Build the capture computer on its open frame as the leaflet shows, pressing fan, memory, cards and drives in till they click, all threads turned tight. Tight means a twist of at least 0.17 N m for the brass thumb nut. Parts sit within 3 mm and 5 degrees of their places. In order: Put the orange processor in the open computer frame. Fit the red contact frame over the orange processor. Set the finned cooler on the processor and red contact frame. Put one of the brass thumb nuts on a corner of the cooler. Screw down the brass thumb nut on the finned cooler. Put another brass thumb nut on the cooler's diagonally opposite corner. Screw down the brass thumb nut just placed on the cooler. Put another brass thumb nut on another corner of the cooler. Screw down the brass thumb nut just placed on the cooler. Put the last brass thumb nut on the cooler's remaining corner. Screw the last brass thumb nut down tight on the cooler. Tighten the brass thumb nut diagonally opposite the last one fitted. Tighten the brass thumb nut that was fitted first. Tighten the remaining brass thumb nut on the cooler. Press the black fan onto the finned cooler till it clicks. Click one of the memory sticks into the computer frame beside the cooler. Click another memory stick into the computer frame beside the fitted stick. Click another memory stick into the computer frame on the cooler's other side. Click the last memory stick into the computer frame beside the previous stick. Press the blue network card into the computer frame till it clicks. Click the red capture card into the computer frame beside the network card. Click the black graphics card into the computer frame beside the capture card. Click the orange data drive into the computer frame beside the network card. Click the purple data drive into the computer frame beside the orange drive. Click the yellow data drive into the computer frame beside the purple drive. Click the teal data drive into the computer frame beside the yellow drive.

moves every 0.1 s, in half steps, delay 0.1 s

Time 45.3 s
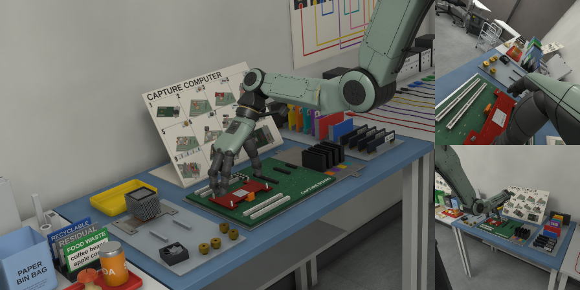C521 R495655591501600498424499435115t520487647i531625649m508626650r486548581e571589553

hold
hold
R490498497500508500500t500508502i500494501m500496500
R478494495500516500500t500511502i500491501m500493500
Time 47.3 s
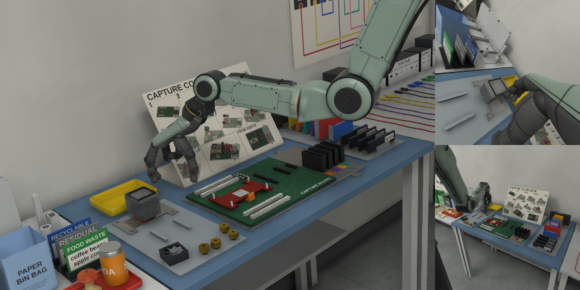C521 R452642583500600499406500534089t520503649i531611650m508611650r487548579e561588542

R449484489503536500500
R448486488500536500500
R448486488500536500500
R449484489502534501500
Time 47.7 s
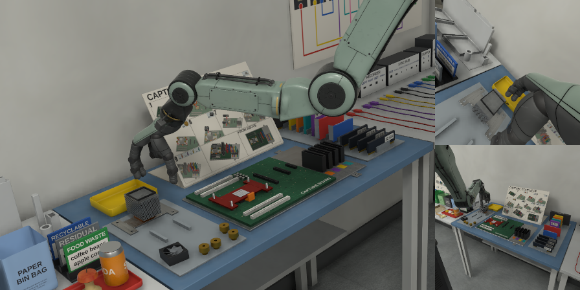C521 R440639580500600499419501558092t519501649i531611650m508612650r487548580e551584540

R456486490502530501500
R465490492502526501500
R478502495501516498500
R490516497500508500500
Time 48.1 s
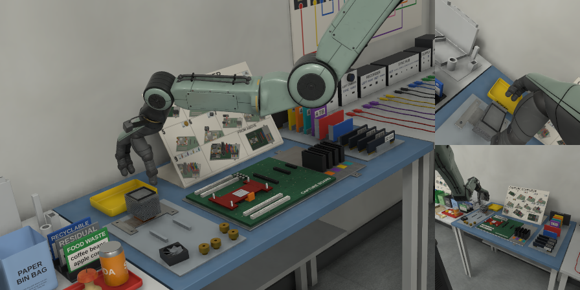C521 R431637578500600500433500575092t519501649i531611650m508612650r487548580e540577538

R497528500
R499532502
R500520500
hold
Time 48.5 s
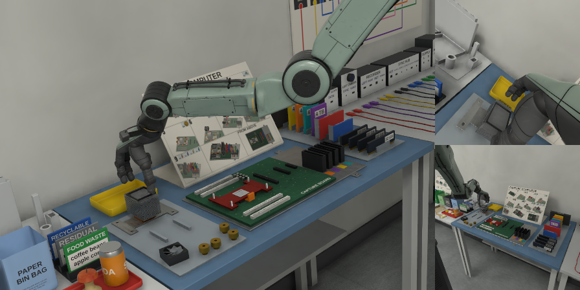C521 R430643578500600500435500576092t519501649i531611650m508612650r487548580e537575538

hold
R502500501
hold
hold
hold
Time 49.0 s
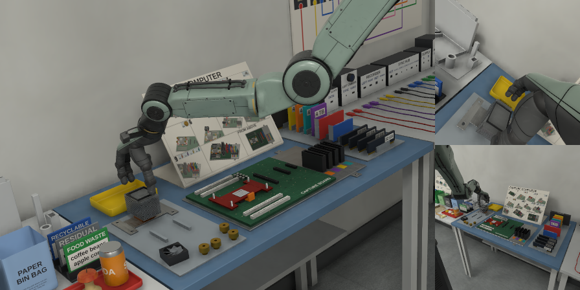C521 R430643578500600500435500576092t519501649i531611650m508612650r487548580e537576538

hold
R502500501
hold
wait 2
R498514499
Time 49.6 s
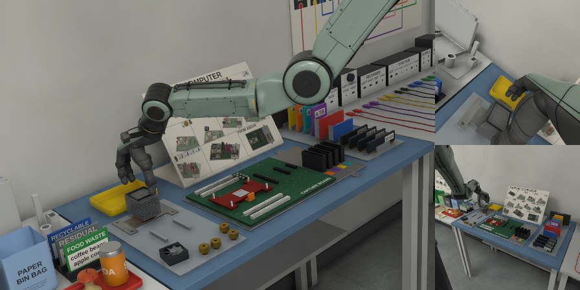C521 R431643578500600500435500576092t519501649i531611650m508612650r487548580e537576538

R500528497
R501534498
R500534500
R500528500
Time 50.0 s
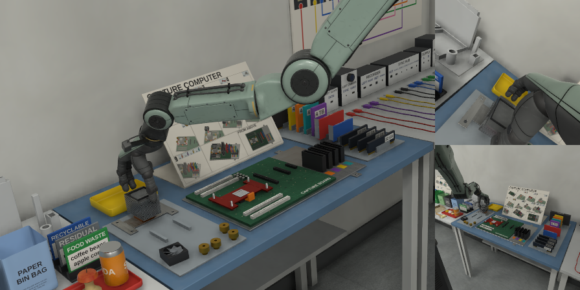C521 R431649578500600500435500576092t519501649i531611650m508612650r487548580e536575538

R500522500
hold
R500502500
hold
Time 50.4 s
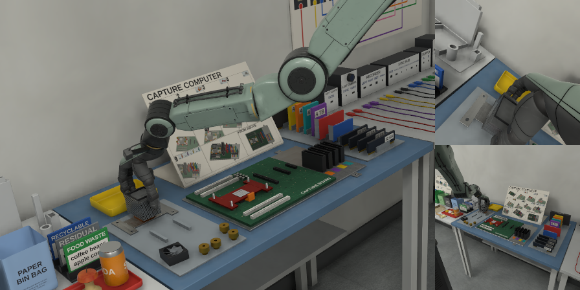C521 R430653578500600500435500576092t519501649i531611650m508612650r487548580e535574539

Rt500502500i500497500m500499500
Rt500506500i500494500m500495500
Ri500494500
Rt500505500i500494500m500495500
Rt500505500i500494500m500495500
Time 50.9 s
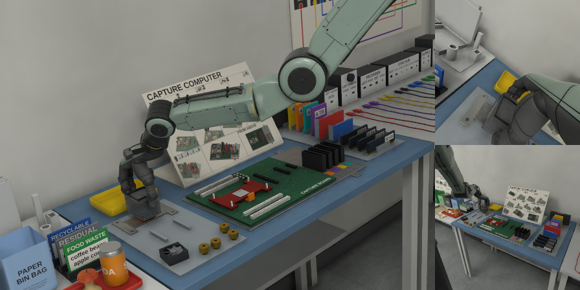C521 R430653578500600500435500576081t520506649i531605650m508607650r487548580e535574539

Rt500505500i500499500m500495500
Rt499500500m500495500
Rt500505500i500497500m500498499
Rt501515500i500491500m500494499r500500497
Rt501526498i499487500m500490498r500500496
Rt501528498i499486500m500488499
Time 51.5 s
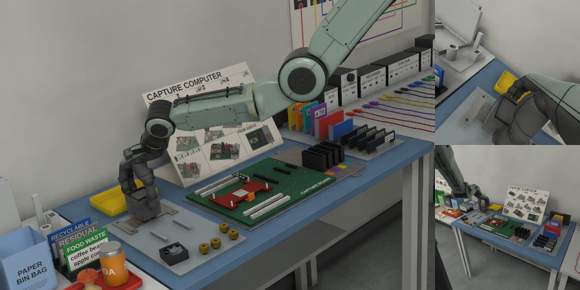C521 R430653578500600500435500576076t520508649i531603650m508603650r487548579e535574539

Ri499485499m500487498r500500496
Rt502527497
Rr500500497
Rm499487498r500501497
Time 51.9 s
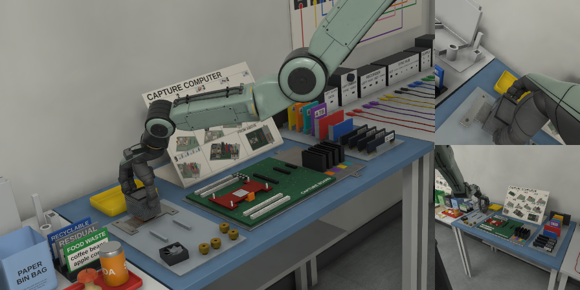C521 R430653578500600500435500576074t519509649i531602650m509603650r487548574e535574539

R500496500
R500478500r500501497
R503458500
R512450502502500501500r500501497
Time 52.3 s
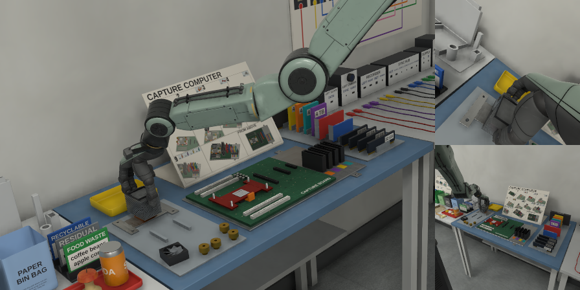C521 R431652578500600500435500576074t519509649i531602650m508603650r487550571e535574538

R527456505
R551468511
R574482517r500501499
R591488518
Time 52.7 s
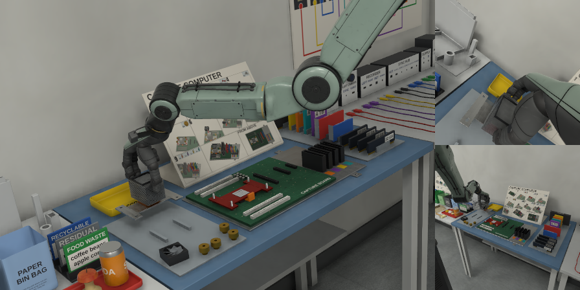C521 R437642579499600501435499576074t519509649i531602650m508603650r486550568e544580537

R597486521
R600486520
R600488520
R598488519
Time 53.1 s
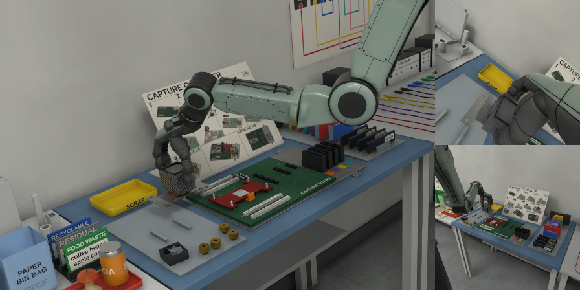C521 R457640584499600501435499576074t519509649i531602650m508603650r486551567e563590536

R599488522500500497500
R599488522
R596488519
R581490518
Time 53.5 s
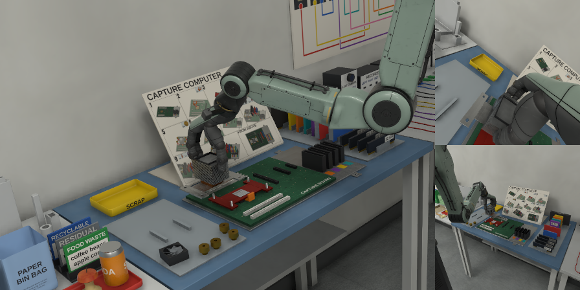C521 R479637588499600500435499576074t519509649i531602650m508603650r486551567e580595532

R563494515
R538506508
R516518503
R506528502
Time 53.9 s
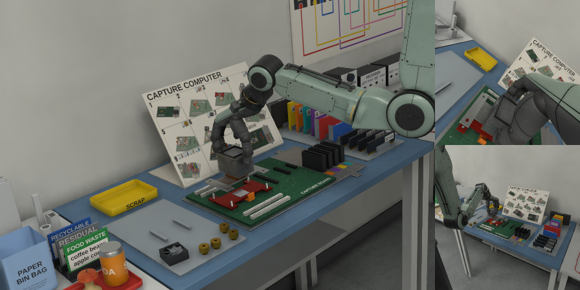C521 R494637591499600500435499576074t519509649i531602650m508603650r486551567e590596528

R502528501
R500518500
hold
hold
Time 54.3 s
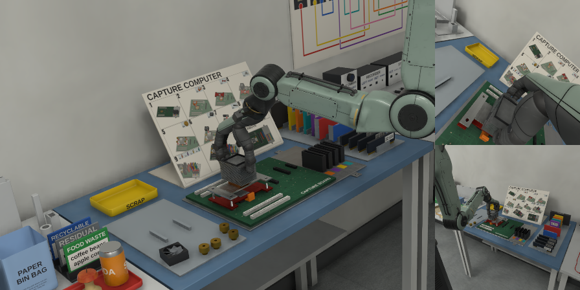C521 R494642591500600500435500576074t519509649i531602650m508603650r486551567e591596528

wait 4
R500498497
hold
hold
hold
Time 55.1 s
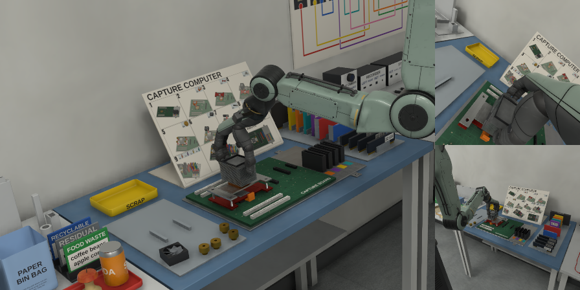C521 R494642591500600500435500576074t519509649i531602650m508603650r486551567e591596527

R500504503497500500500
R500510503497502500500
R502514501
R500514500
R501516498
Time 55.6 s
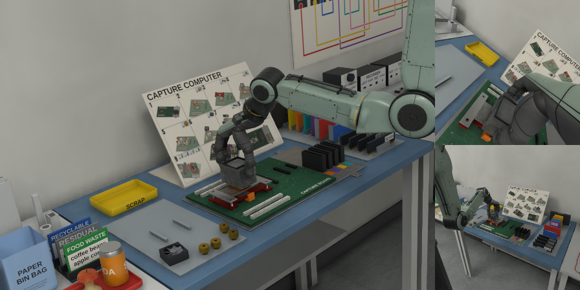C521 R494645591500600499436501577074t519509649i531602650m508603650r486551567e591596528

R500516500t503527497
hold
hold
R501498498
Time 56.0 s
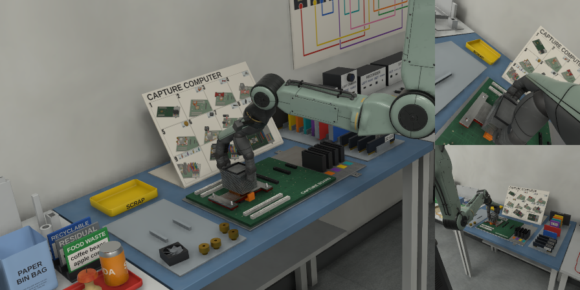C521 R494648591500600499436501576074t520509649i531602650m508603650r486551567e591596528

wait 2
R500498500
R500500500t501514500i499492500m500494500
Rt500501500i500500501m500499500
Rt500499500i500501500m500501500
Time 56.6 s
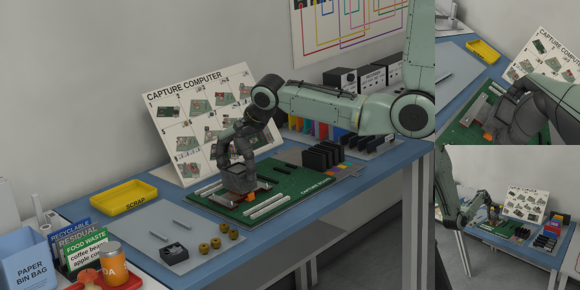C521 R494648591500600499436500576076t520508649i531603650m508603650r486551567e591596527

hold
Rt500499500i500501500m500501500
Ri500501500m500501500
Rt500496500i500505500m500505500r500500501
Rt500495500i500505500m500506500r500498506
Rt500496500m500504500r500497508
Rt500499500i500501500m500501500r500497508
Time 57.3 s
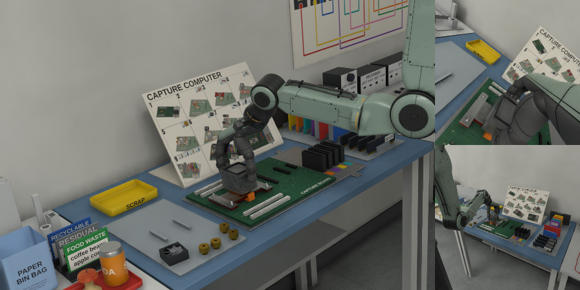C521 R494648591500600499436500577086t520504649i531609650m508609650r487551569e591596527

R500488500r500499506
R500468500r500500504
R500456500
R500456500
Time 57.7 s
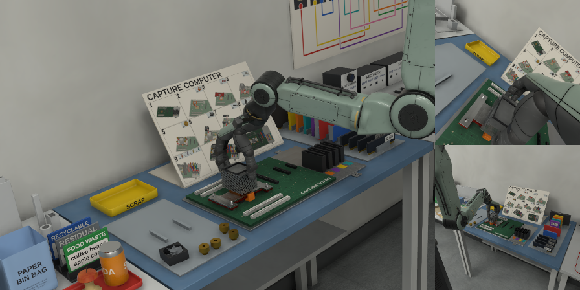C521 R494645591500600499436500577088t520503649i531610650m508610650r487548578e591596528

R500468500r500500501
R500486500
hold
hold
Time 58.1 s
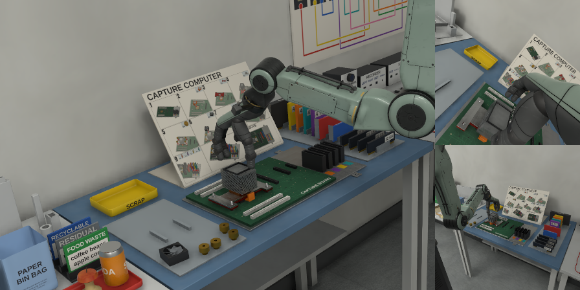C521 R494638591500600499436500577088t520503649i531610650m508610650r487548580e590596528

hold
Rt500498500i499503500m499493499
Rt500494500i495508500m498473489
Rt500489500i492512500m499449464
Rt500487499i492511499m501454448
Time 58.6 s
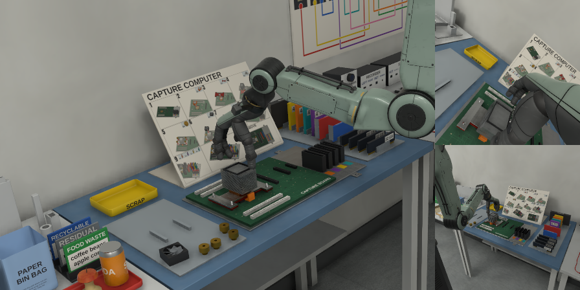C521 R494638591500600499436501577086t520498649i528616650m506590643r487548580e590596528

Ri494507498m502475459
Rm501493480
Rm500498492
Ri499502499m500500494
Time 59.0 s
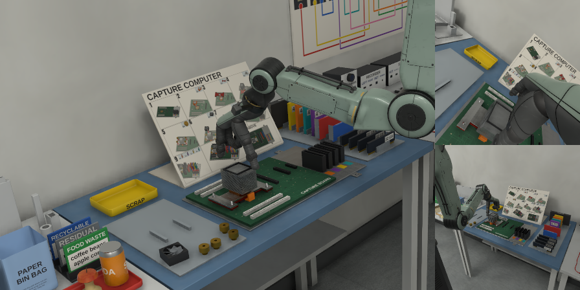C521 R494638591500600499436500577081t520488648i520623649m508553595r487548580e590596528

Rm500500496
hold
Rt500505501i500499500
R497498500500498500500t500508501i500496500
R493496496500496500500t500510501i500494500
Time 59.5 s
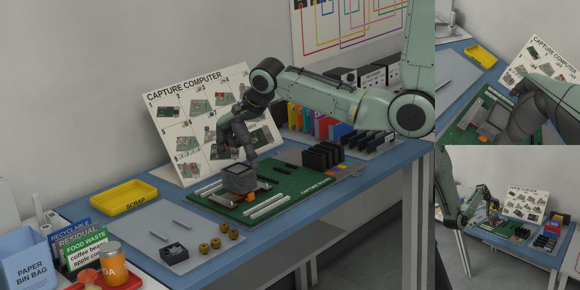C521 R494638591500600499436500577079t520489648i520620650m508552590r487548580e590596528

R489494494500494500500t500510500i500494499
R486492491500494500500t500510500i500495499
R485490490500492500500t500511500i500494499
R483488489500492500500t500511500i500492500
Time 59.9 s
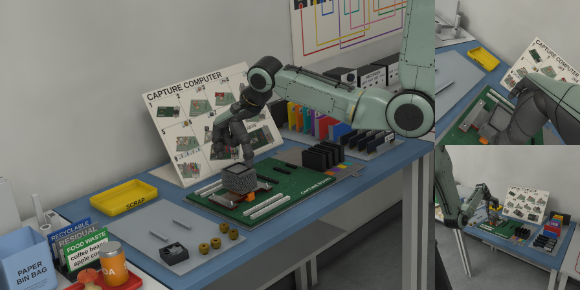C521 R492637590500600499433500574060t520502649i520610650m508552590r487548580e589596529

R479488488500490500500t500511500i500490500
R477486486500488500500t500510500i500490500
R476486485500488500500t500509500i500490500
R474486484500488500500t500509500i500489500
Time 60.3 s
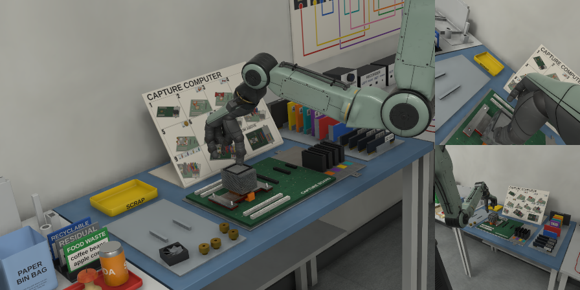C521 R488634587500600500427500569041t520515649i520599650m508552590r487548580e586596530

R473486483500486500500t500509500i500489500
R472484484500486500500t500505500i500497500
R473484485499488502500t500506499i501492499m500500499r500500499
R474484484499488502500t500499500i500497500m500501500r500501500
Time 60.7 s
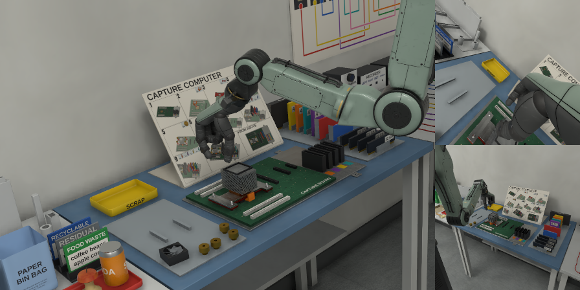C521 R482631584500600500421500561025t520525649i520587650m508552590r487548580e582595531

R474484484500486500500t500502500i500496500m500501500r500500501
R474484484500486500500t500503500i500497500m500500501r500500501
R473486485500488500500t500514497i501486497m500500497r500500497
R472484484500488500500t499501500i499499500m500499500r500500499
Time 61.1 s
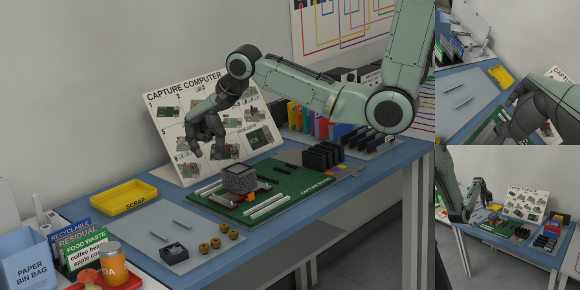C521 R476628580500600500415500552021t520528649i520583650m508553589r487548580e579594533

R474484484500486500500m500500501
R476486485500486500500r500500502
R476486485499488502500
R477486486499490502500t501500500i500501500
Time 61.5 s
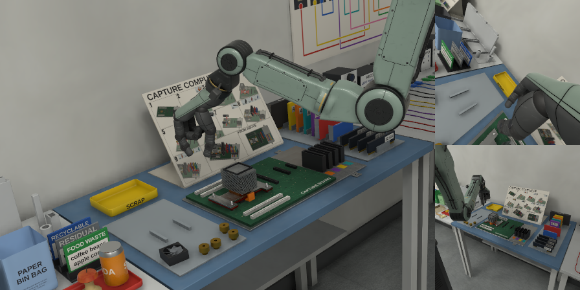C521 R470624577500600500410500544018t519530649i520581650m508552590r487548579e574593534

R481488489500492500500
R483490489500492500500
R486492491500492500500
R489494494500494500500
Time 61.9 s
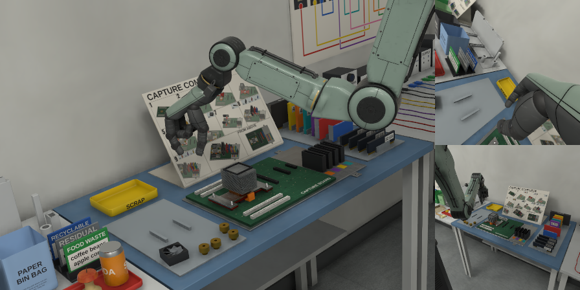C521 R465622574500600500407500537019t520530649i520582650m508553590r487549580e570592535

R491496495500496500500
R494498498
R497498497500498500500
hold
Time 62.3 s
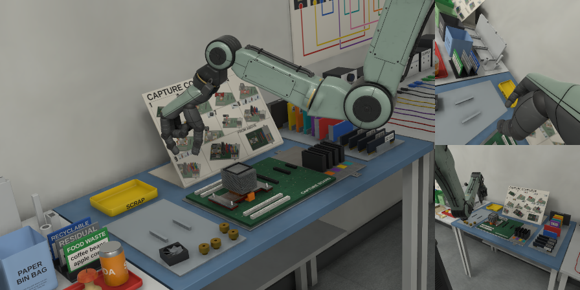C521 R463621573500600500406500534019t520530649i520582650m508553590r487549580e568592536

R500500500
hold
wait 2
B498500500
B490500500
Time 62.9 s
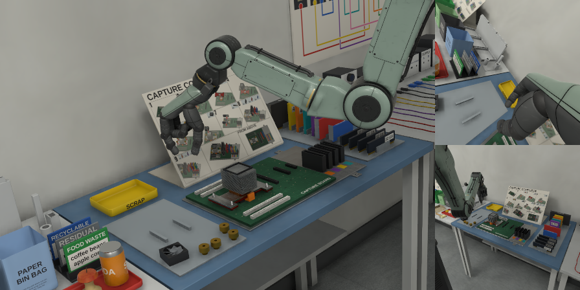C521 R463621573500600500406500533019t520530649i520582650m508553590r487549580e568592536

B477500500
B464500500
B455500500
B452500500
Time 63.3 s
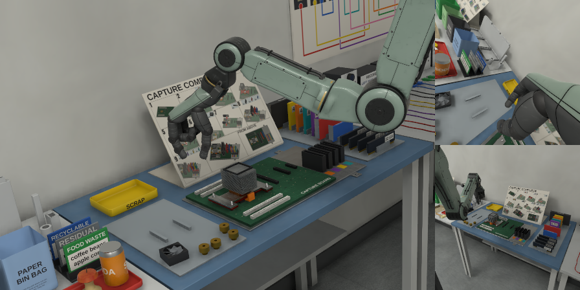C521 R470621564501600500406501533019t520530649i520582650m508553590r487549580e574592529

B456500501
B465500501
B477500500
hold
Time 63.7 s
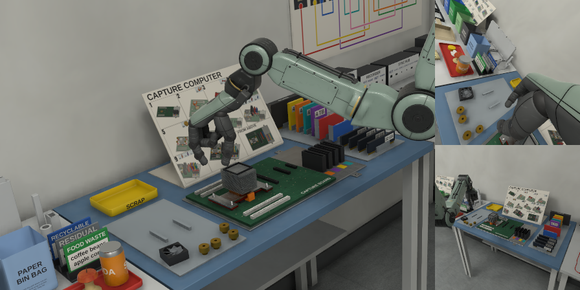C521 R482620549500600501406500533019t520530649i520582650m508553590r487549580e586592514

hold
hold
hold
hold
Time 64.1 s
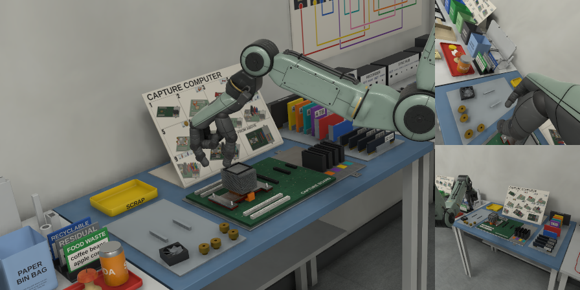C521 R482621550500600500406500533019t520530649i520582650m508553590r487549580e588592512

hold
R500504500
R499516502e500514500
R499530502e500532500
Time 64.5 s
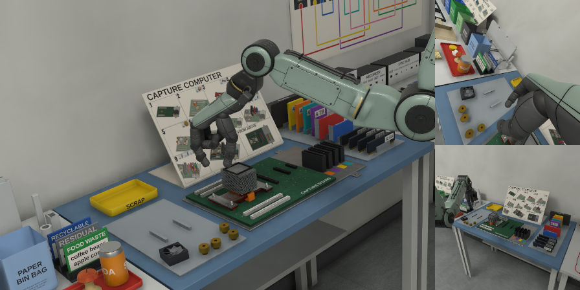C521 R483621549500600500406500533019t520530649i520582650m508553590r487549580e588592512

R500540500e500542500
R501548498e503542500
R501548498e503542500
R500546500e501542498
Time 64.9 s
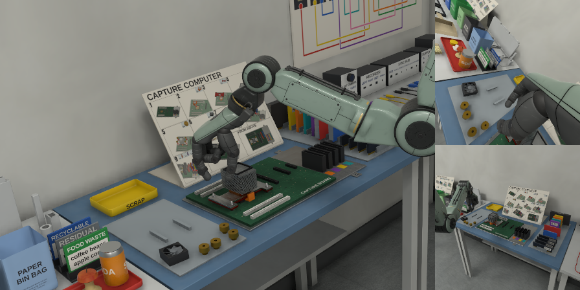C521 R483631549501600500406500533019t520530649i520582650m508553590r487549580e588600512

R499542502e500542500
R500540500e500542500
R500540500e500542500
R500540500e500542500
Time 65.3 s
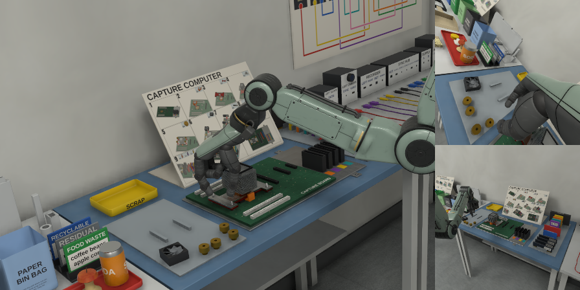C521 R483641549500600500406500533019t520530649i520582650m508553590r487549580e588609512

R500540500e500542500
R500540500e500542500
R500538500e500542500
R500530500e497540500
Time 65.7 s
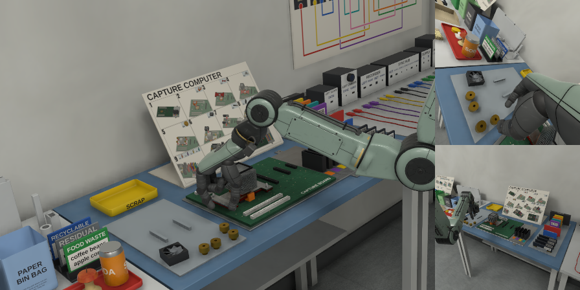C521 R483650549500600500406500533019t520530649i520582650m508553590r487549580e588618512

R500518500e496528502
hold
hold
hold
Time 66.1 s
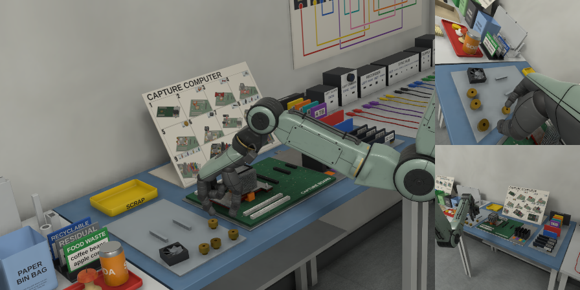C521 R483653549500600500406500533019t520530649i520582650m508553590r487549580e588624512

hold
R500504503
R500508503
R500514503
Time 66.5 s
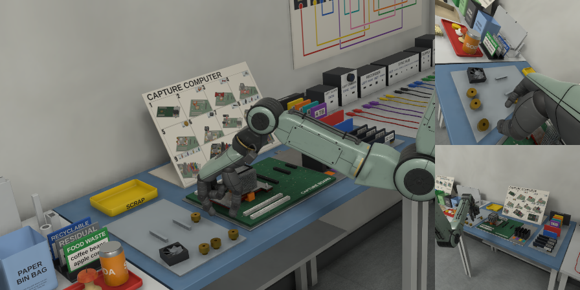C521 R483654549500600500406500533019t520530649i520582650m508553590r487549580e588624512

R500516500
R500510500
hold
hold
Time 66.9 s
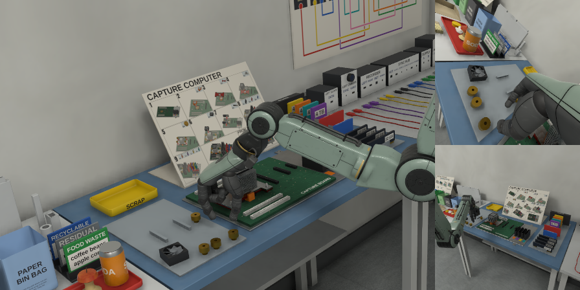C521 R483656550500600500406500533019t520530649i520582650m508553590r487549580e588624512

R503498518500494500500
R509494539499488502500
R513492560499482502500
R515492572500478500500
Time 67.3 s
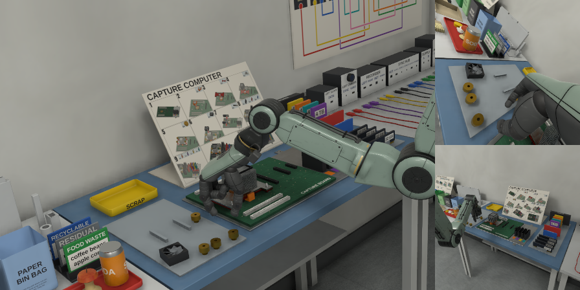C521 R484655555500600500404500527019t520530649i520582650m508553590r487549580e588624514

R514490571500478500500
R513492563500480500500
R509496546500486500500
R507500532500492500500
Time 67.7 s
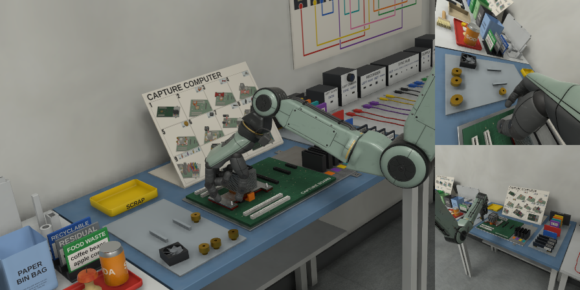C521 R487654570500600500401500512019t520530649i520582650m508553590r487549580e585621523

R505508519500494500500
R504518511
R501514506
hold
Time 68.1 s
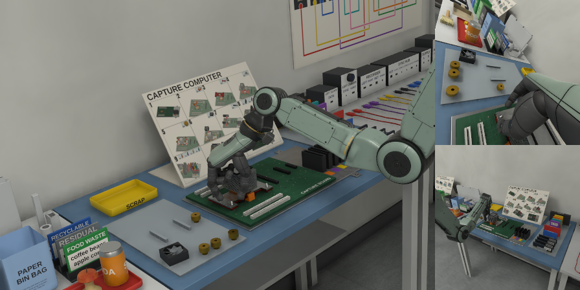C521 R488656574500600500400500508019t520530649i520582650m508553590r487549580e584620526

hold
hold
R493498496500506500500
R482496493500514500500
R472496490503524500500
